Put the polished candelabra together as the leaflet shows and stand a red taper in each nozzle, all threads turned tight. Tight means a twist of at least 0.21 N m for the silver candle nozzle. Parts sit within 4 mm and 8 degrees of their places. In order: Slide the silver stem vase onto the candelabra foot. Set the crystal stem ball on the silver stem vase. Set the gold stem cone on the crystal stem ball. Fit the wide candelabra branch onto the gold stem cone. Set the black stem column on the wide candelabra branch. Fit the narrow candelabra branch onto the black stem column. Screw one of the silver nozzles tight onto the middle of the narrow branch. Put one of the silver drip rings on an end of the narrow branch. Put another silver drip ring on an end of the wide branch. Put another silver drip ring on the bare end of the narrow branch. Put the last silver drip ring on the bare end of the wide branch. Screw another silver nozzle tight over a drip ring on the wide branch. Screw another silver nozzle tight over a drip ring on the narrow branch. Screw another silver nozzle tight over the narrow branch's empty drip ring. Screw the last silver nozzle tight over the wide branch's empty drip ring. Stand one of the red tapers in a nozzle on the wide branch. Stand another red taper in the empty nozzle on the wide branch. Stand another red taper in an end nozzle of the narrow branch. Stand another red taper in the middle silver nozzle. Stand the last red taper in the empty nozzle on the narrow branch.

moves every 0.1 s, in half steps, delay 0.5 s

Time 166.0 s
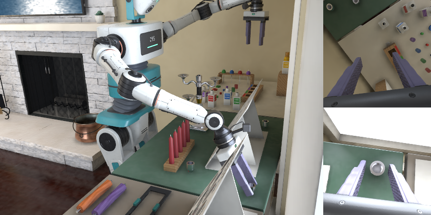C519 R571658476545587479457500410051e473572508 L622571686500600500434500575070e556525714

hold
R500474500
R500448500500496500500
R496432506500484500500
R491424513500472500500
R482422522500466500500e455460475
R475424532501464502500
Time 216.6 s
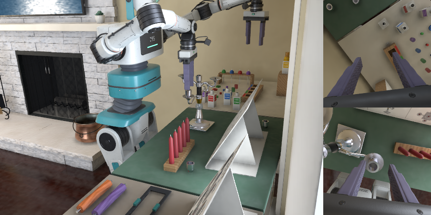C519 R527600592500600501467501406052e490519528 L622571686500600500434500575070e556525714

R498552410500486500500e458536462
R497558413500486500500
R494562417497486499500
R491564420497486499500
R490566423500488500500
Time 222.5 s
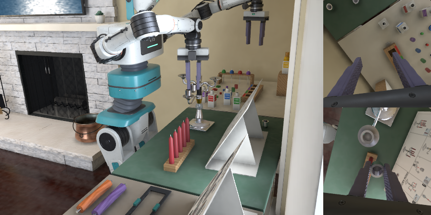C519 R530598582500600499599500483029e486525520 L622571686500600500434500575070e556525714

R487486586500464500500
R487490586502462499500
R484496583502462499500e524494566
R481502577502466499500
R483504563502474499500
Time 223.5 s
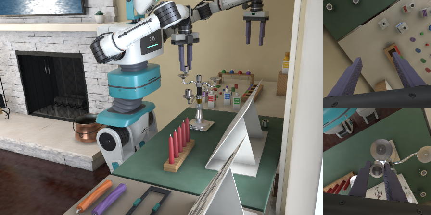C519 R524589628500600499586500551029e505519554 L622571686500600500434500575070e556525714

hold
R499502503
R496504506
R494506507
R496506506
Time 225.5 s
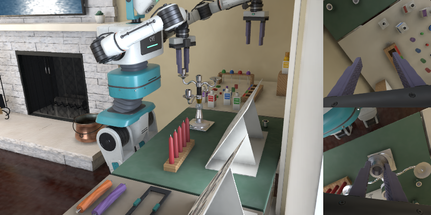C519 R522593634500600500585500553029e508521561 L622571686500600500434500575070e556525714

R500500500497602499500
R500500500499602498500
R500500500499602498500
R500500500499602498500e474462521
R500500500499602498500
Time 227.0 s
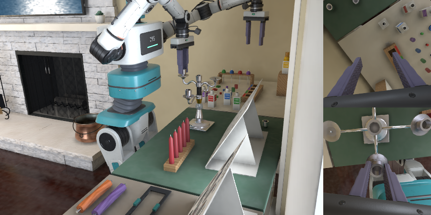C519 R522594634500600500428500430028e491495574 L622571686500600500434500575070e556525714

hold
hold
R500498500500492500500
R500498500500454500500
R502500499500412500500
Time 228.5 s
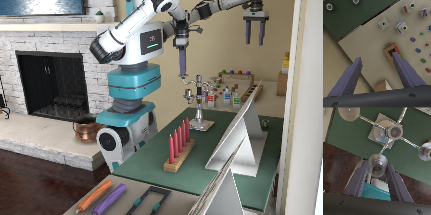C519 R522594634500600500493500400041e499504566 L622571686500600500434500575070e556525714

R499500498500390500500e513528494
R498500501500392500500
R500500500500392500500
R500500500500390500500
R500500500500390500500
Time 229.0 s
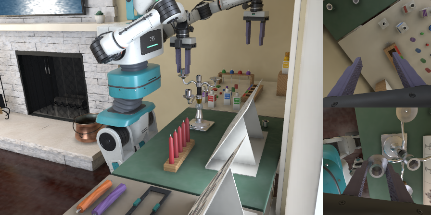C519 R522594634499600500583500444041e505515562 L622571686500600500434500575070e556525714

R498502501500392500500
R500500500500392500500
R500500500500392500500
R500500500500392500500
R500500500500390500500
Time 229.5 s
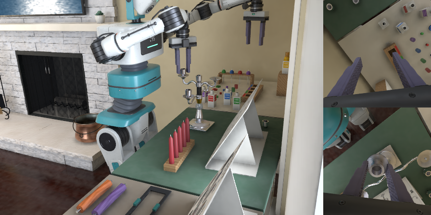C519 R522594634500600500590500544041e509523560 L622571686500600500434500575070e556525714

R500500500500390500500e504514505
R500502500500392500500
R500500500500392500500
R500500500500398500500
R500500500500436500500
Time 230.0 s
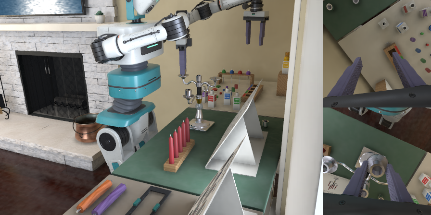C519 R522594634500600500507500600041e511531560 L622571686500600500434500575070e556525714

hold
hold
R500500500500500500476
hold
hold
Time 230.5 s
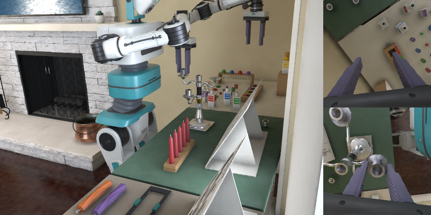C519 R522594634500600500421499562041e513536560 L622571686500600500434500575070e556525714

hold
hold
hold
hold
hold
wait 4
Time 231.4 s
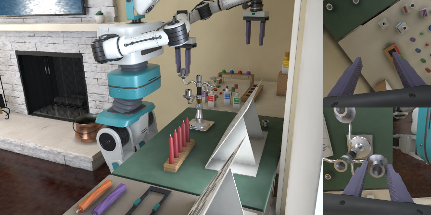C519 R522594634500600500419499559037e513537560 L622571686500600500434500575070e556525714

R500500500500546500500
R500500500499592498500
R500500500498606501500
R500500500498608501500
R500500500497608499500
R500500500497608499500
R500500500500608500500
R500500500500608500500e491470500
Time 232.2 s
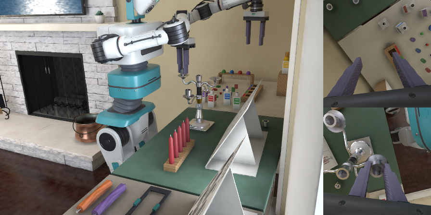C519 R522594634500600500444500583028e512535560 L622571686500600500434500575070e556525714

R500502500498608501500
R500502500498608501500
R500502500498608501500
R500502500498608501500
R500502500500608500500
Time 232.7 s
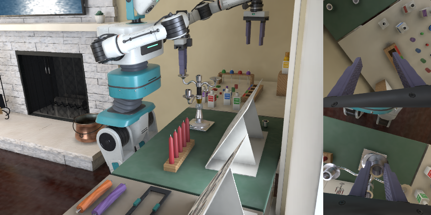C519 R522594634500600500542500591028e511530560 L622571686500600500434500575070e556525714

R500502500500608500500e486466507
R500502500500608500500
R500502500500608500500
R500502500500608500500
R500502500500608500500
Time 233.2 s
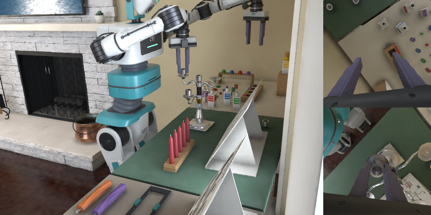C519 R522594634500600500599500510028e508522560 L622571686500600500434500575070e556525714

R500502500500608500500
R500502500500608500500e475462518
R500502500498606501500
R500502500498606501500
R500502500498608501500
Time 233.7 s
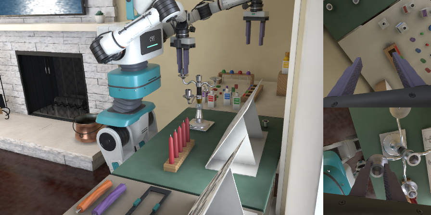C519 R522594634500600500559500419028e504513562 L622571686500600500434500575070e556525714

R500502500498608501500
R500502500498608501500
R500502500498600501513
R500502500498562501500
hold
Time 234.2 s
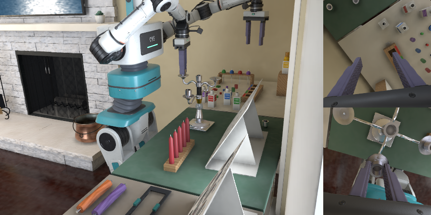C519 R522594634500600500461500408028e498503567 L622571686500600500434500575070e556525714

R500502500498502501500
R500498500500492500500
R500498500500452500500
R499500498500412500500
R500500500500394500500
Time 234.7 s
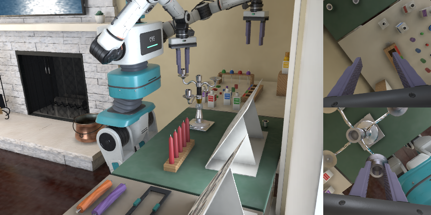C519 R522594634500600501404500472036e490495573 L622571686500600500434500575070e556525714

R502500499500392500500
R502500499500392500500
R500500500500390500500
R500500500500390500500
R500500500500392500500
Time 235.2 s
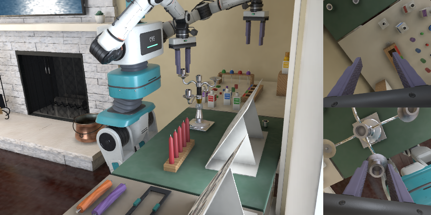C519 R521594634500600500419500442041e493498571 L622571686500600500434500575070e556525714

R500500500500392500500e518530487
R500502500500392500500
R500502500500392500500
R498500501501392502500
R500500500501390502500
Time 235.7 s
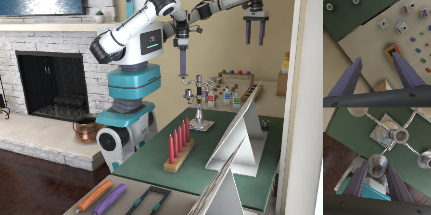C519 R522594634500600500510500401041e501508564 L622571686500600500434500575070e556525714

R500500500500390500500
R500500500500392500500
R500500500500392500500
R500500500500392500500e508522498
R498500501500390500500
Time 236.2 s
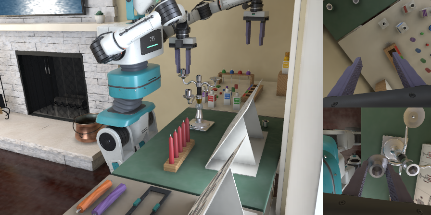C519 R522594634500600500591500458041e506518561 L622571686500600500434500575070e556525714

R500502500500390500500
R500502500500392500500
R500500500500392500500
R500500500498390501500
R500500500500390500500
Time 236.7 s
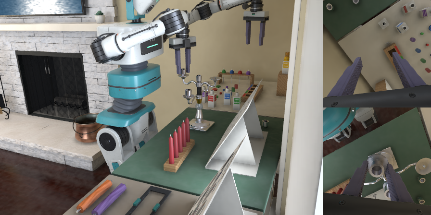C519 R522594634500600500582500558041e510526560 L622571686500600500434500575070e556525714

R500500500500392500500
R500500500500392500500
R500500500500398500500
R500500500500436500500
hold
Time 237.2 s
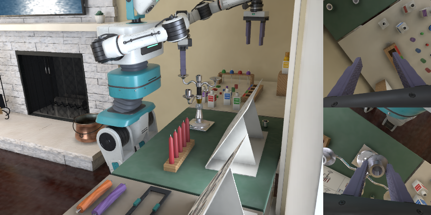C519 R522594634500600500490500600041e512533560 L622571686500600500434500575070e556525714

hold
R500500500500500500476
hold
hold
hold
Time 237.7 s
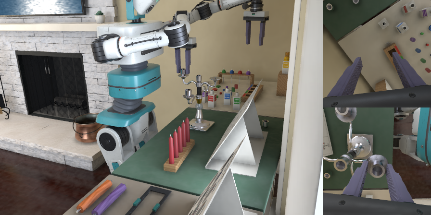C519 R522594634500600500416500554041e513538560 L622571686500600500434500575070e556525714

hold
hold
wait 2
R500500500498548501500
R500500500498594501500
R500500500499608498500
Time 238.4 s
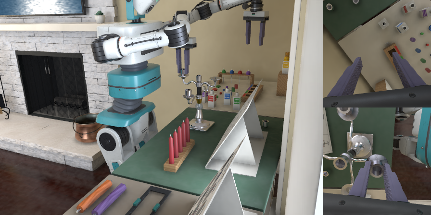C519 R522594634500600500415500553028e513538560 L622571686500600500434500575070e556525714

R500500500499608498500e494474501
R500500500498608501500
R500500500498608501500
R500500500498610501500
R500500500498610501500
R500500500498610501500
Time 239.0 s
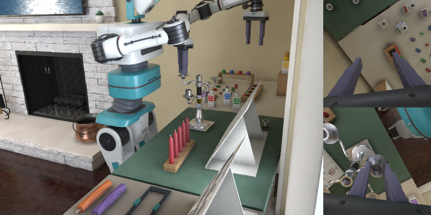C519 R522594634500600500466500594028e512536560 L622571686500600500434500575070e556525714

R500502500498610501500e491470504
R500502500498608501500
R500502500498608501500
R500502500498610501500
R500502500500610500500
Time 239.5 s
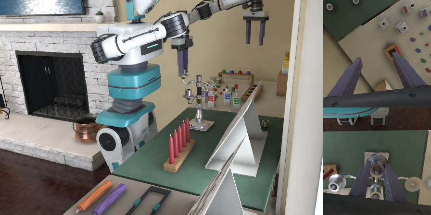C519 R522594634500600500565500576028e511529560 L622571686500600500434500575070e556525714

R500502500500608500500
R500502500500608500500e482462509
R500502500500610500500
R500502500500610500500
R500502500500608500500
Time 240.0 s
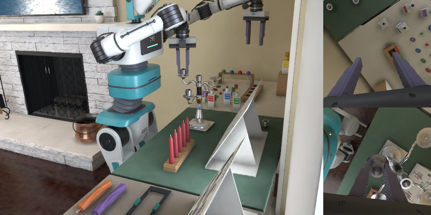C519 R522594634500600500598500482028e508521561 L622571686500600500434500575070e556525714

R500502500500608500500
R500502500498608501500
R500502500498608501500
R500502500497610499500
R500502500497610499500
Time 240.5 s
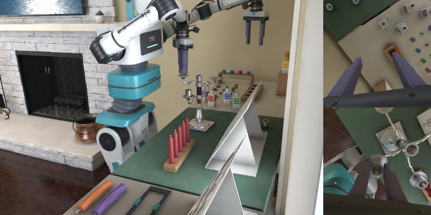C519 R522594634500600500534500406028e503512563 L622571686500600500434500575070e556525714

R500502500498608501500
R500502500498600501513
R500502500498562501500
R500502500498522501500
hold
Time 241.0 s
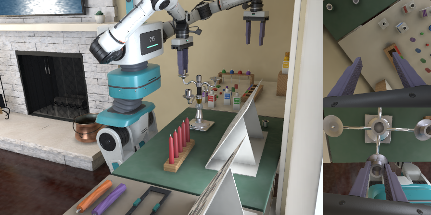C519 R522594634500600500435500424028e497502567 L622571686500600500434500575070e556525714

R500498500500490500500
R500498500500452500500
R499500498500412500500
R500500500500394500500
R500500500500392500500
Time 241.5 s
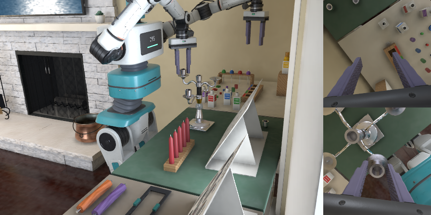C519 R522595634500600500404500473041e491496573 L622571686500600500434500575070e556525714

R500500500500392500500
R500500500500390500500
R500500500501390502500e521532483
R503500501501392502500
R501500502500392500500
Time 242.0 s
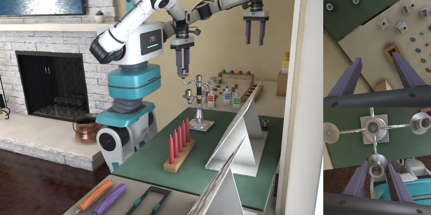C519 R522594634500600500441500419041e496501569 L622571686500600500434500575070e556525714

R500502500500392500500
R499502498500392500500
R499500498500390500500
R500500500500390500500
R500500500501392502500
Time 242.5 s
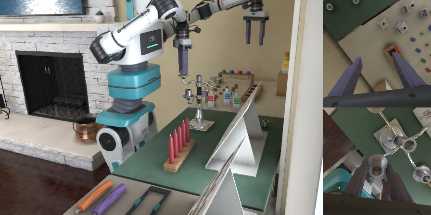C519 R522594634499600500540500409041e503511564 L622571686500600500434500575070e556525714

R498500501501392502500
R500500500500392500500
R500502500500390500500
R500500500500390500500e507520501
R500500500500392500500
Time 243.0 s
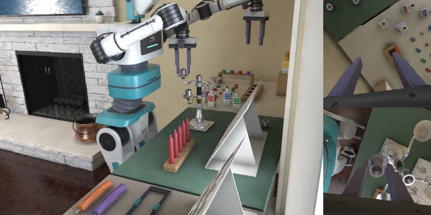C519 R522594634500600500599500490041e508521561 L622571686500600500434500575070e556525714

R498500501500392500500
R501500502500390500500
R500500500500390500500
R500500500500392500500
R500500500500392500500
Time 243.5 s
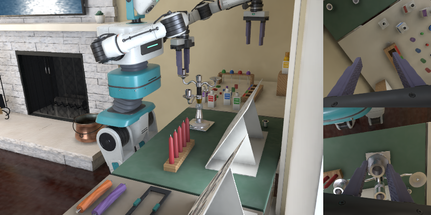C519 R522594634500600500559500581041e510528560 L622571686500600500434500575070e556525714

R500500500500390500500
R500502500500398500500
R500500500500438500500
hold
R500500500500498500500
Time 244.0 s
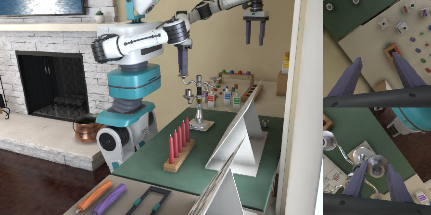C519 R522594634500600500460500592041e512535560 L622571686500600500434500575070e556525714

R500502500500500500476
hold
R500500500
hold
hold
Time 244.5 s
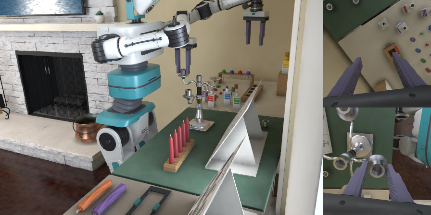C519 R522594634500600500415500553041e513539560 L622571686500600500434500575070e556525714

hold
R500500500498546501500
R500500500497592499500
R500500500499608498500
R500500500500610500500
R500500500500610500500e494474501
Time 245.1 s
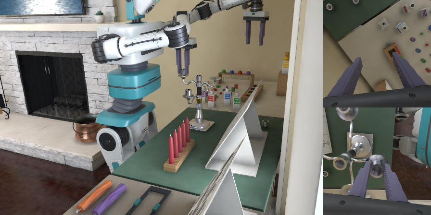C519 R522595634500600500415500553029e513539560 L622571686500600500434500575070e556525714

R500500500500608500500
R500500500500608500500
R500500500500610500500
R500500500500610500500
R500500500498610501500
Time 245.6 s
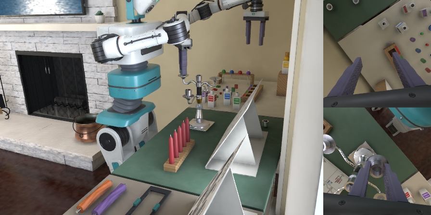C519 R522595634500600500486500599029e512535560 L622571686500600500434500575070e556525714

R500500500498608501500
R500500500500608500500e488466503
R500500500500610500500
R500500500500610500500
R500500500498610501500
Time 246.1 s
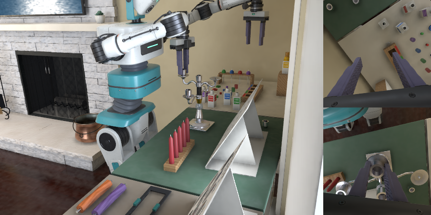C519 R522595634500600500579500561029e510528560 L622571686500600500434500575070e556525714

R500500500498608501500
R500500500500608500500
R500500500499610498500
R500500500499610498500
R500500500500604500500e476460516
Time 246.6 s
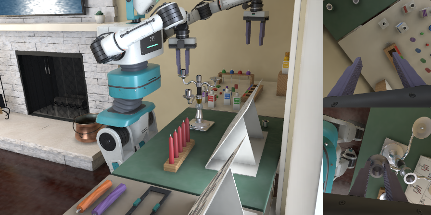C519 R522595634500600500593500462029e507520561 L622571686500600500434500575070e556525714

R500500500500584500500
R500500500499564498500
R500500500498554501500
R500500500498552501500
R500500500500552500500
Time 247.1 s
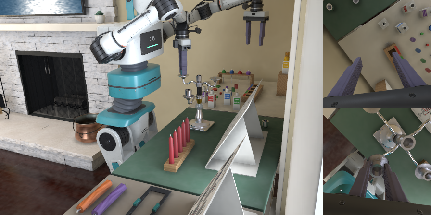C519 R522595634500600500514500401029e503511563 L622571686500600500434500575070e556525714

R500500500498554501500
R500500500498554501500
R500500500498554501500
R500500500498554501500
R500500500498550501500
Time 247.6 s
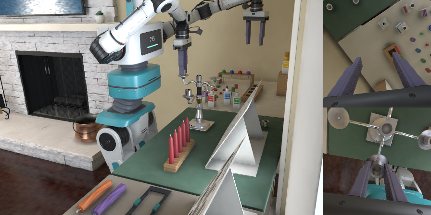C519 R522595634500600500456500410029e499504566 L622571686500600500434500575070e556525714

R502500499500534500500
hold
hold
hold
R502500499499502498514
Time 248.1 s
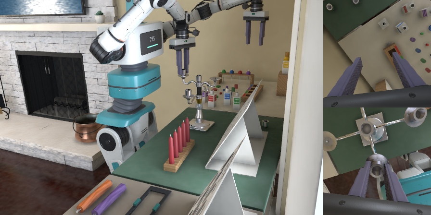C519 R521595634500600500419500442030e495500570 L622571686500600500434500575070e556525714

hold
hold
R502500499500500500500
hold
hold
hold
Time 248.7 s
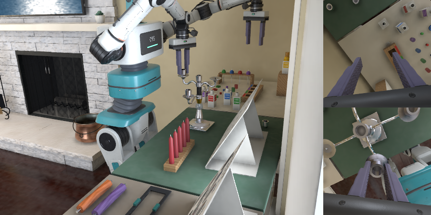C519 R522595634500600500413500450030e494498571 L622571686500600500434500575070e556525714

hold
R498476501 L498518481497492504482
R498454496 L496540462494482505500
R500454480 L493558443492476506500
R501464460 L490570432491470509500
R498468430 L490574423489466510500
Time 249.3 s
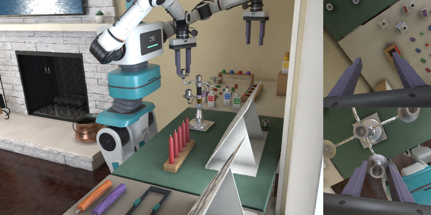C519 R522595634500600500413500450044e494498571 L622571686500600500434500575070e556525714

R495472405 L492576422486466509500
R492480393 L495576423486466507500
R489488392 L495576425485466505500e510526493
R485494394 L497576424485466505500
R483498393 L497576424485466505500
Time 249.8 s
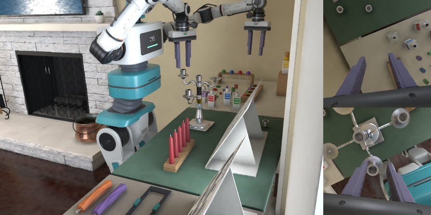C519 R522585628500600500413500450044e490495565 L620585672494600493419499559052e558530713

R480504392 L499576423484466503500
R478508393 L502576424485466501500
R475514395 L504576425485466501500
R473518396 L505576427484466499500
R472522398 L507576426484466499500
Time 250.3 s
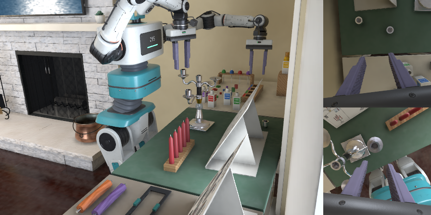C519 R518580599500600501413501450044e478495540 L618606651492597477405499530052e562538709

R468524400e428540446 L508576428484466499500
R466526401 L509576430485466496500
R470526408 L509572434487468495500
R476520425 L508558447488474494500e507522468
R483512446 L507540463491482495500
